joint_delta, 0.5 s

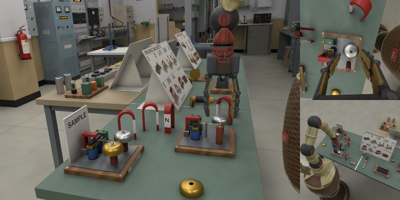R joints 2 0 43 117 0 19 -97, 397 -12 105, 0 0 -100, -100 -8 0, 67. Torso joints 319. Base. Camera 445 798 400, 21 -93 -31, -98 -20 -5

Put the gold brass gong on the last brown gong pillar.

R317542472435499551667513 B500500500
